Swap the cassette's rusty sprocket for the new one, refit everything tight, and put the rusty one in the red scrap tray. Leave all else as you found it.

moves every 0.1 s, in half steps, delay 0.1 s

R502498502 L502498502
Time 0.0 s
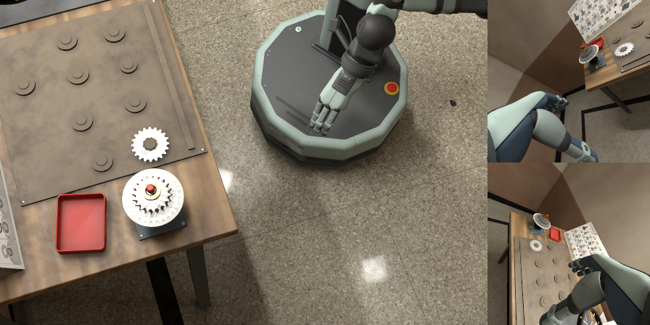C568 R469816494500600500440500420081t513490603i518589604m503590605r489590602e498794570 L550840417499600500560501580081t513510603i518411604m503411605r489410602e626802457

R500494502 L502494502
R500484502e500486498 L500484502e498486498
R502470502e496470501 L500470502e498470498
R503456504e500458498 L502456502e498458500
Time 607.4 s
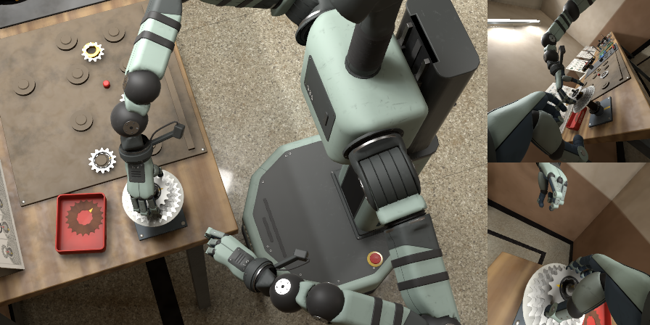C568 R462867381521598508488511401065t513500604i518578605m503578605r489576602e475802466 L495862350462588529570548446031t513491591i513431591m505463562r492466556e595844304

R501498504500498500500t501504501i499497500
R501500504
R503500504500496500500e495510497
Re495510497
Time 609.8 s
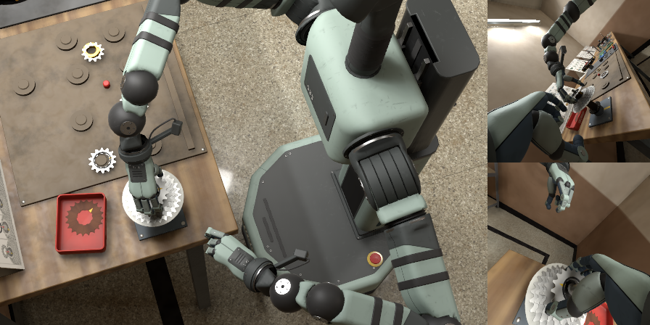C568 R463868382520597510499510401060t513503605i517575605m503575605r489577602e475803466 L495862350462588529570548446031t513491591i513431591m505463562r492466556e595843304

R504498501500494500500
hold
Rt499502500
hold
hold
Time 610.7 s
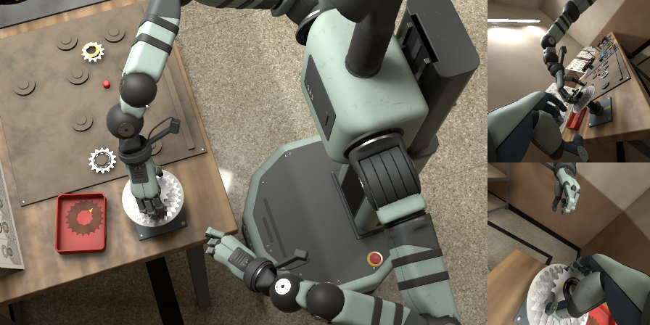C568 R463868382519597512506511401059t513503604i517575605m503575605r489577602e475803465 L495862350462588529570548446031t513491591i513431591m505463562r492466556e595843305

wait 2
Rt500502500i500499500
Rt500501500
Rt500499500i500501500r500501500
Rm500501500
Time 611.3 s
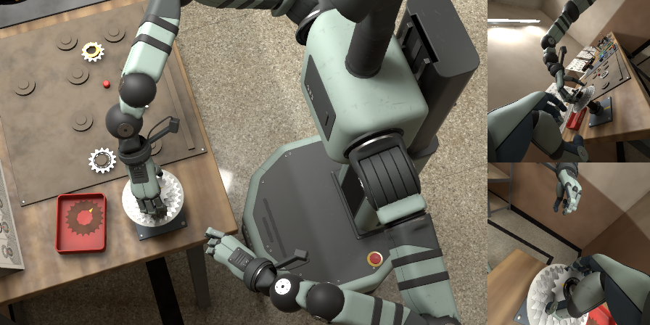C568 R463868382519597512506511401058t513503604i518574605m504574605r489577602e475803465 L495862350462588529570548446031t513491591i513431591m505463562r492466556e595843304

Rt500499500i500502500m500502500r500502500
Rt500499500r500502500
Rt500498500i500502500m500503500r500503500
Ri500502500r500503500
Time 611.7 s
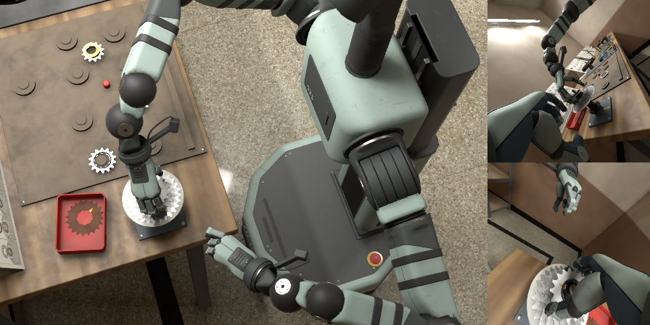C568 R463868382519597512506511401061t513502604i518576605m503576605r489578602e475803465 L495862350462588529570548446031t513491591i513431591m505463562r492466556e595843305

hold
hold
Rt500499500i500501500m500502500r500502500
Rt500497500i500503500m500504500r500504500
Rt500499500i500501500m500501500r500502500
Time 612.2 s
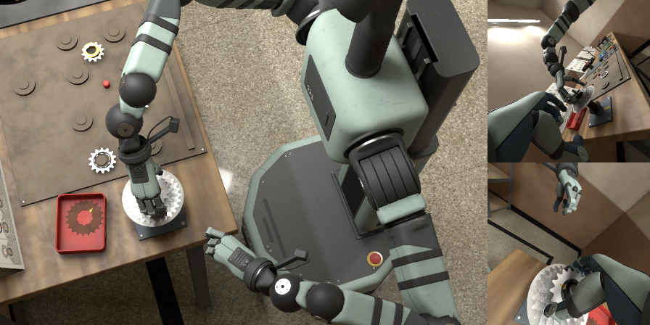C568 R463868382519597512506511401065t513501604i518578605m503578605r489581602e475803465 L495862350462588529570548446031t513491591i513431591m505463562r492466556e595843305

R504498501t500496500i500504500m500504500r500504500
Rt500494500i500506500m500508500r500505500
R505500503t500491499i500506500m500513500r500508499
Rt500493499i500507499m500514499
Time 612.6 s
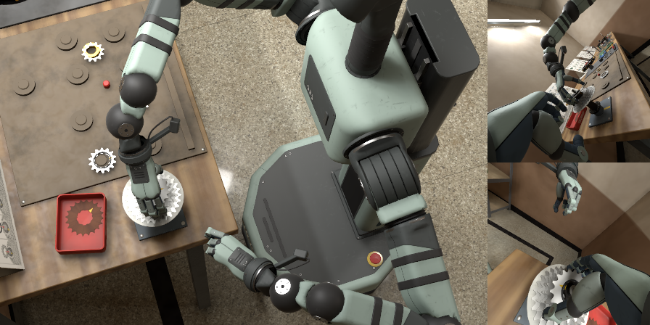C568 R464868382519597512506511401074t513496604i518583605m503582605r489586602e475803465 L495862350462588529570548446031t513491591i513431591m505463562r492466556e595843305

Rm500505500
Rm500499500r501500500
Rm500496500r500499500
hold
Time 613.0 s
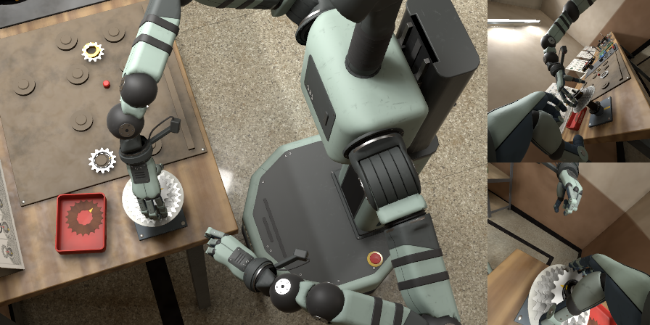C568 R464868382519597512506511401081t513489603i518590604m503592605r490591601e475803465 L495862350462588529570548446031t513491591i513431591m505463562r492466556e595843304

R498498502498500500500
R490498504492500501500
R481500505488502500500
R479502506488504500500
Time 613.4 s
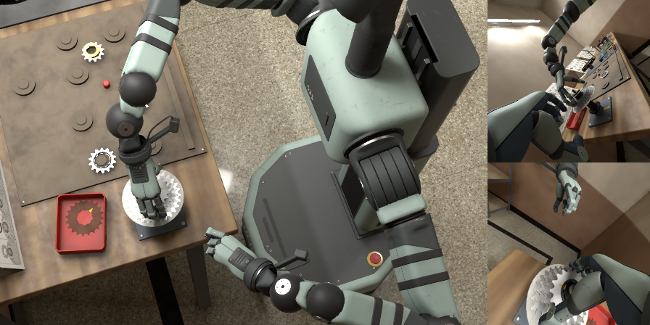C568 R462868382519598508506507400081t513489603i518590604m503590605r489590601e474804467 L495862350462588529570548447031t513491591i513431591m505463562r492466556e595843304

R480502503490502500500
R486502500492502499500
R488504498494502501500
R487504494496500501500
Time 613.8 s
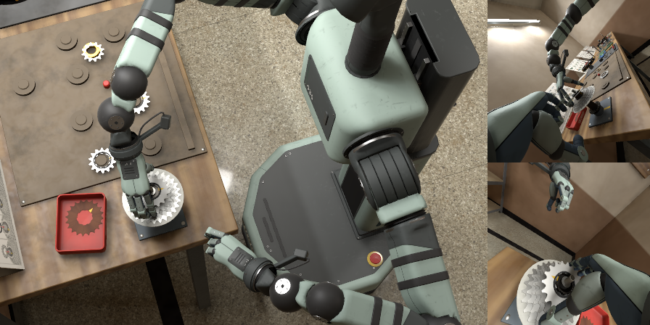C568 R458869382520598501504500400081t513489603i518590604m503590605r489590601e473807469 L495862350462588529570548446031t513491591i513431591m505463562r492466556e595843305

R487502494496500499500
hold
hold
hold
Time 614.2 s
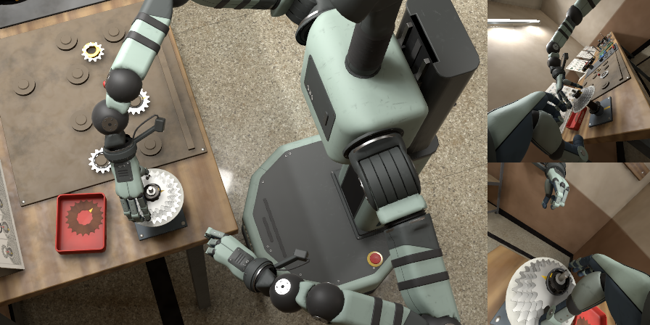C568 R456869381520598499504498400081t513489603i518590604m503590605r489590601e473808468 L495862350462588529570548447031t513491591i513431591m505463562r492466556e595843305

hold
hold
R500500502
R502500500
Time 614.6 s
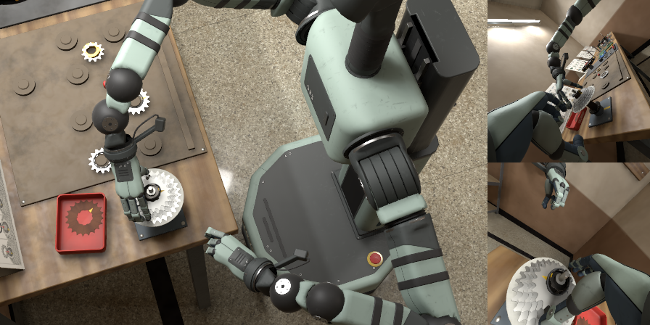C568 R456869381520598499504498400081t513489603i518590604m503590605r489590601e473808468 L495862350462588529570548446031t513491591i513431591m505463562r492466556e595843305

R504500497
R504498497
R504498497
R504498497
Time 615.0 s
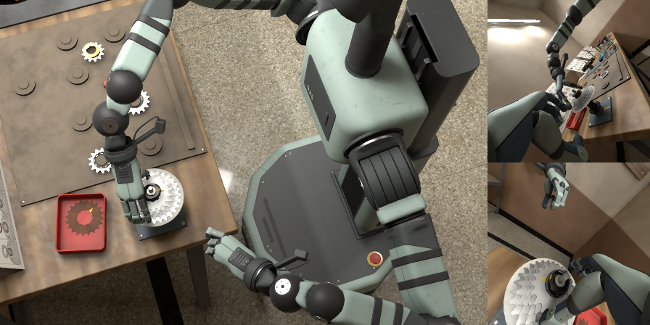C568 R456869380520598499504498400081t513489603i518590604m503590605r489590601e473808467 L495862350462588529570548446031t513491591i513431591m505463562r492466556e595843305

R504498497
R504498497
hold
R502500500t500501500
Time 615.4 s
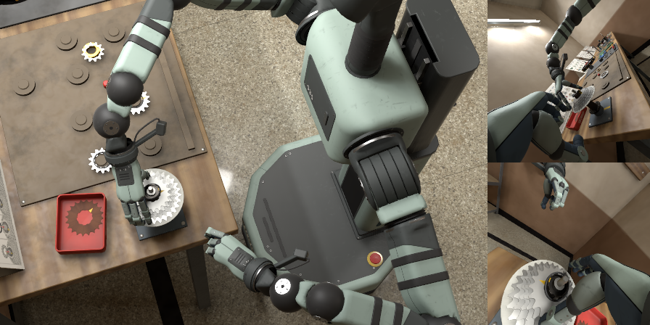C568 R456869379520598499504498400081t513488603i518590604m503590605r489590601e473808466 L495862350462588529570548446031t513491591i513431591m505463562r492466556e595843305

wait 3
Rt500503501
hold
hold
Rt500504501
hold
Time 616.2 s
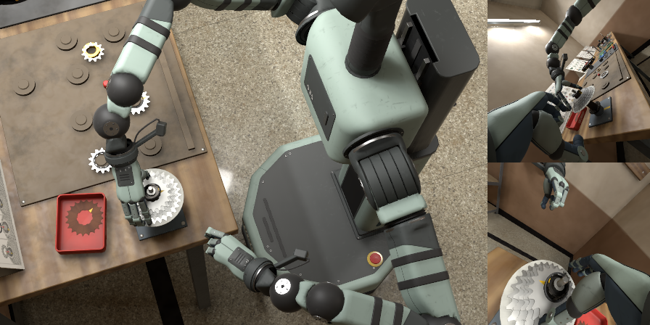C568 R456869379520598499504498400081t513487602i518590604m503590605r489590601e473808466 L495862350462588529570548446031t513491591i513431591m505463562r492466556e595843305

R503496504
R502492502
R506492499t500503501
R512494496
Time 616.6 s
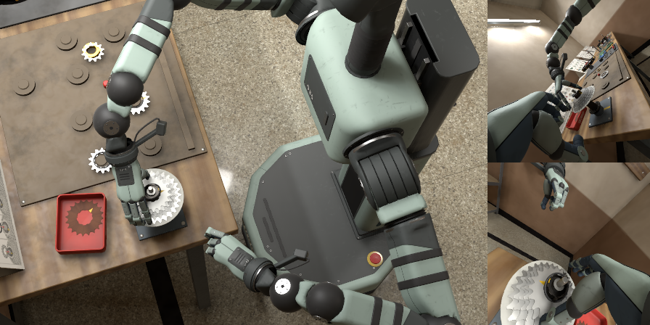C568 R457868378520598499504498400081t513490603i518590604m503590605r489590601e473808466 L495862350462588529570548446031t513491591i513431591m505463562r492466556e595844305

R511498494t500499500
R507500493t500498500
R505500493
Rt500499500
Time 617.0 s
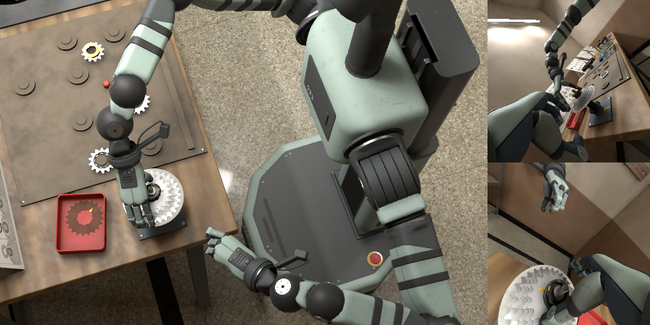C568 R458868376520598499504498400081t513490603i518590604m503590605r489590601e473808464 L495862350462588529570548447031t513491591i513431591m505463562r492466556e595843304

hold
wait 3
R500500502
R502500500
hold
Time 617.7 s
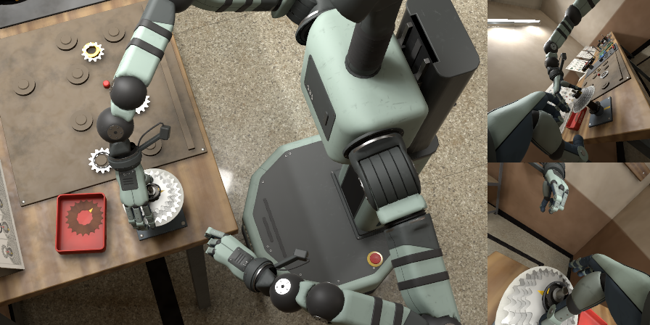C568 R458868376520598499504498400081t513489603i518590604m503590605r489590601e473808464 L495862350462588529570548446031t513491591i513431591m505463562r492466556e595843305

R502498500
R502498500
R502498500
R502498498
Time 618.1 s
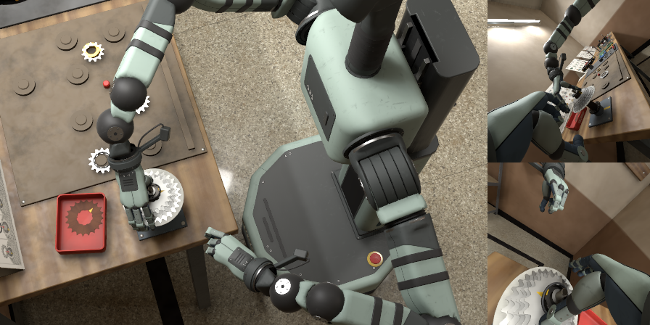C568 R458868375520598499504498400081t513488603i518590604m503590605r489590601e473808463 L495862350462588529570548446031t513491591i513431591m505463562r492466556e595843305

hold
R503500504
hold
R501498504t500503501
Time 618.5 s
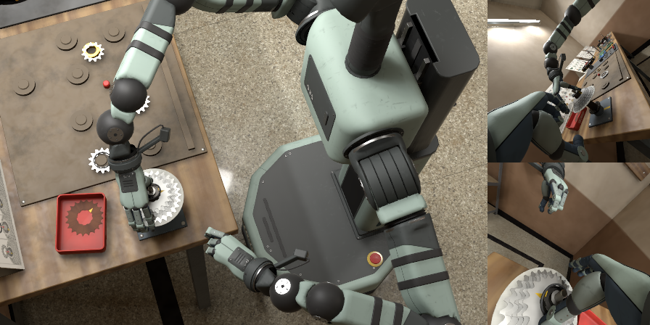C568 R458868375520598499504498400081t513487603i518590604m503590605r489590601e473808463 L495862350462588529570548446031t513491591i513431591m505463562r492466556e595843305

hold
hold
hold
hold
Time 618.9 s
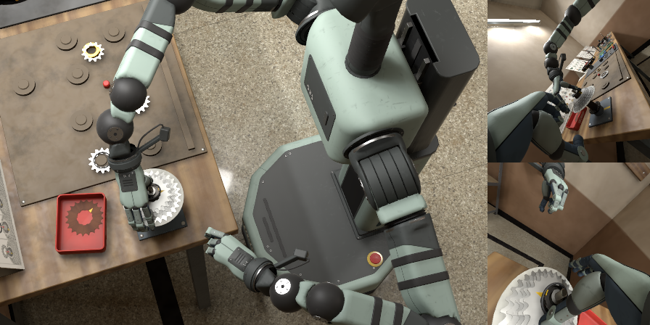C568 R458868375520598499504498400081t513488603i518590604m503590605r489590601e473808463 L495862350462588529570548446031t513491591i513431591m505463562r492466556e595843305

R502498502t500502501
R502496502
Rt500503501
R502496502
R502496502
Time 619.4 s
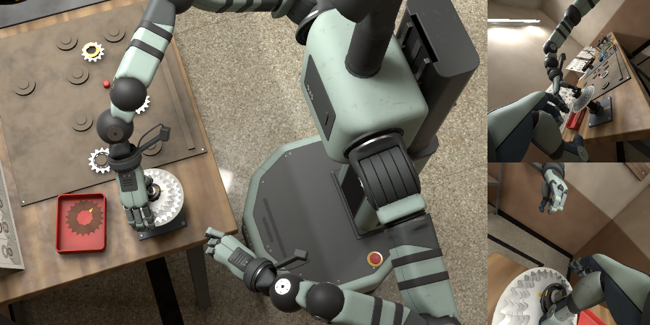C568 R458868375520598499504498400081t513489603i518590604m503590605r489590601e474807463 L495862350462588529570548446031t513491591i513431591m505463562r492466556e595843305

R502496502
hold
hold
hold
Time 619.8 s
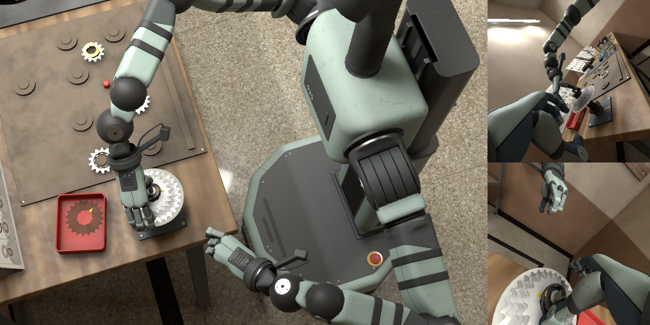C568 R458868375520598499504498400081t513489603i518590604m503590605r489590601e474807463 L495862350462588529570548446031t513491591i513431591m505463562r492466556e595843305

R501498506
R501498508
R500494510
R500488514
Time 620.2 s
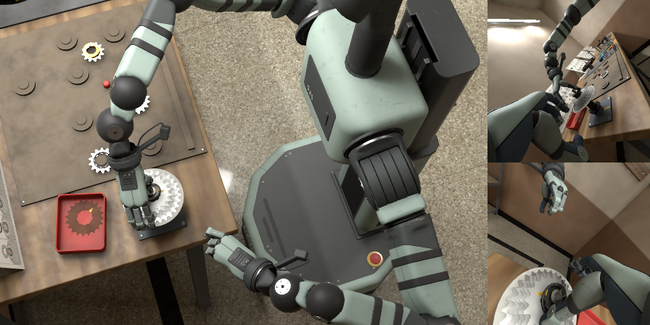C568 R458867376520598499504498400081t513490603i518590604m503590605r489590601e474807464 L495862350462588529570548447031t513491591i513431591m505463562r492466556e595843305

R499484518t500499500
R499482518t500498499
R500488514
R501494506
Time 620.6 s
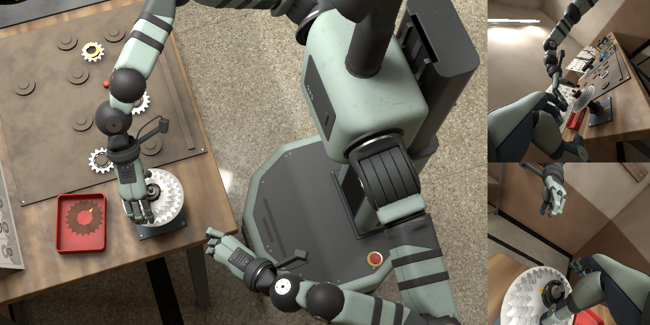C568 R458864379520598499504498400081t513489603i518590604m503590605r489590601e474805467 L495862350462588529570548446031t513491591i513431591m505463562r492466556e595843304

hold
hold
R501478506
R499460508498504500500
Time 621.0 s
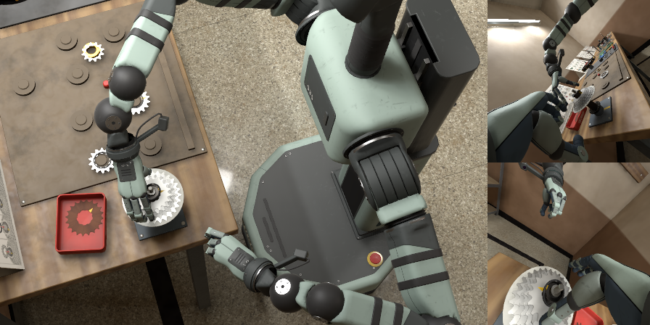C568 R458864379520598499504498400081t513489603i518590604m503590605r489590601e474804467 L495862350462588529570548447031t513491591i513431591m505463562r492466556e595843305

R496466513497520496500
R494482515498538488500
R493492519497552484500
R490498524495558483500
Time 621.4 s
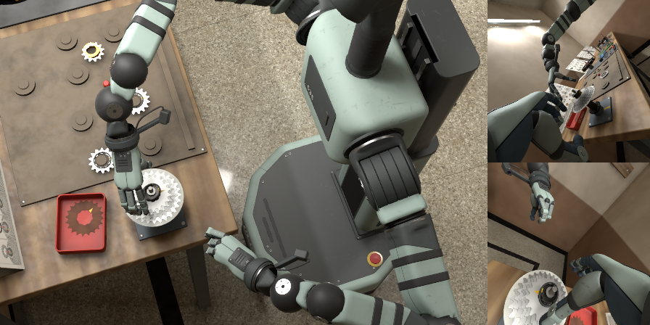C568 R457858381525597493483497401081t513489603i518590604m503590605r489590601e474803475 L495862350462588529570548446031t513491591i513431591m505463562r492466556e595843305

R490498526495560483500
R492498526495556483500e496516539
R493498519496546487500e496516527
R494498515498534490500
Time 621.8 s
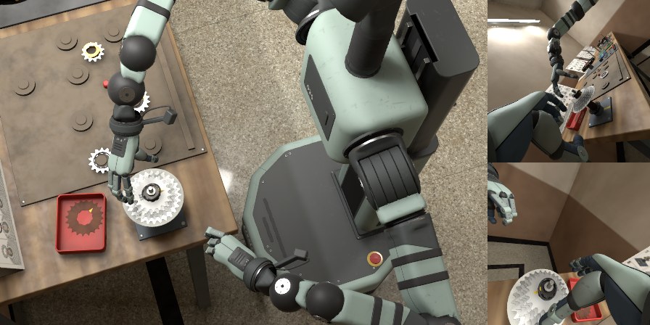C568 R455857386530592477443498418081t513489603i518590604m503590605r489590601e473806484 L495862350462588529570548446031t513491591i513431591m505463562r492466556e595843305

R497498509499518494500
hold
hold
hold
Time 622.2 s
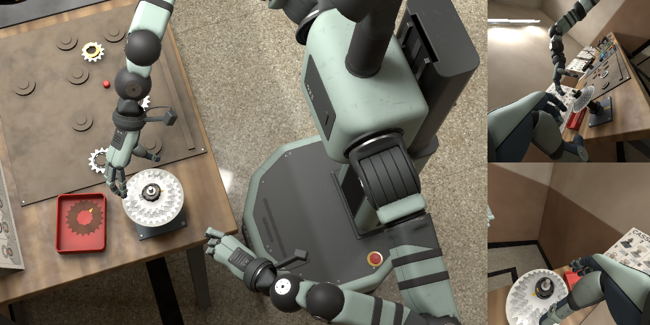C568 R454857387531591473434500425081t513489603i518590604m503590605r489590601e473806485 L495862350462588529570548447031t513491591i513431591m505463562r492466556e595843305

Ri499500500m500494501r500499501
Ri498500500m500472496r500482501
Ri496499500m501453478r501455489
Ri496499500m502456463r502446464
Ri498499500m499475466r502464455
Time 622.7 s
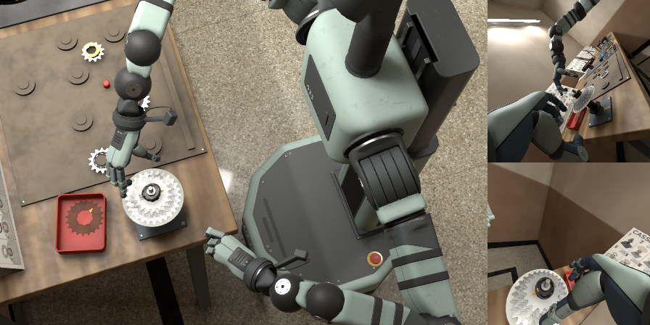C568 R454857387531591473434500425066t513489603i516588604m505546586r490547591e473806485 L495862350462588529570548446031t513491591i513431591m505463562r492466556e595843305

Rt500501501m500492479r502487465
Ri499501500m501498491r501498487
Rm501499495r500500495
Ri499500500
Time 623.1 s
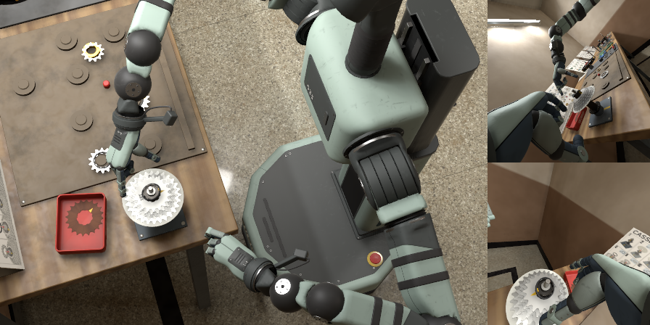C568 R454857387531591473434500425061t513490603i514589604m505537565r492533558e473806485 L495862350462588529570548446031t513491591i513431591m505463562r492466556e595843305

R503502504t500501500i499498500
R503514504t500504501i500496501
R502526502t500507501i500493501
R502526502t500509497i500491496
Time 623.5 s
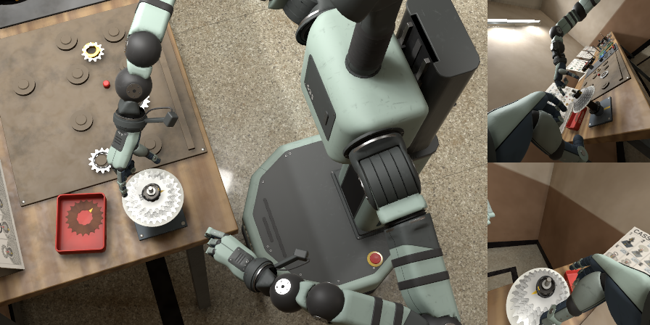C568 R454860387531591473434500425055t513493604i513584605m505537563r491534555e473808485 L495862350462588529570548446031t513491591i513431591m505463562r492466556e595843305

R503520504t500511491i500489491
R501516504t500511488i500490488
R502518502t500510489i500491490
R502518502t500510493i500491494
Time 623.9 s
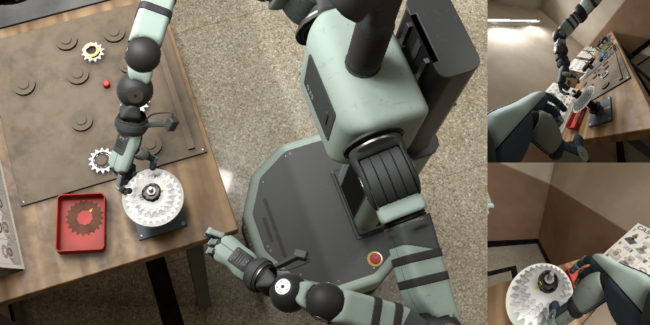C568 R454865387531591473434500425033t513508594i513570594m505537563r491534555e472810485 L495862350462588529570548446031t513491591i513431591m505463562r492466556e595843305

R502516502t501511497i501490498
R500510502t501509499i501490500
Rt501510500i501490500
Rt501508500i501495500
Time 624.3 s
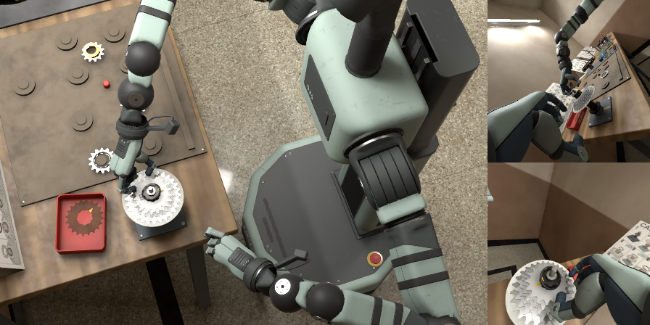C568 R454867386531591473434500425018t514518591i514559592m505537563r491534555e472811485 L495862350462588529570548446031t513491591i513431591m505463562r492466556e595843305

Ri500496500
Rt500501500i500499500
Rt499500498i501491497m500500499r500500499
Rt499497500i500499500m499500500r501500500
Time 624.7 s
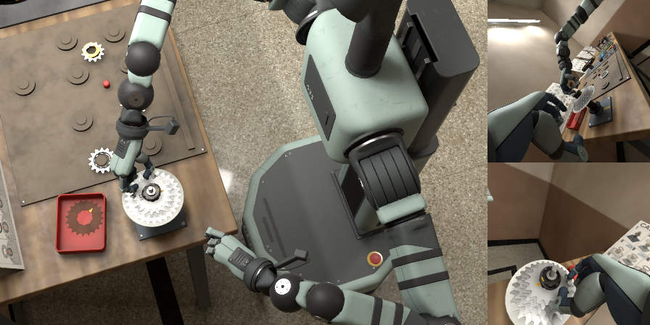C568 R454867386531591473434500425009t514524591i515553591m505537562r491534555e472811485 L495862350462588529570548446031t513491591i513431591m505463562r492466556e595843305

Rt500501500m499500500
Rm500500501r500500501
hold
hold
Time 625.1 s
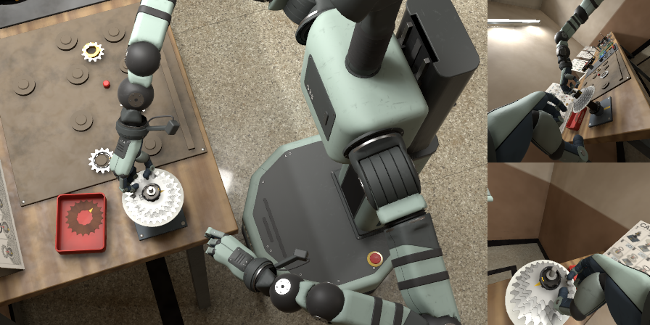C568 R454867386531591473434500425008t514525591i515554592m505537563r492534556e472811485 L495862350462588529570548446031t513491591i513431591m505463562r492466556e595843305

hold
R504506501
R506512499
R506512497
R504510499
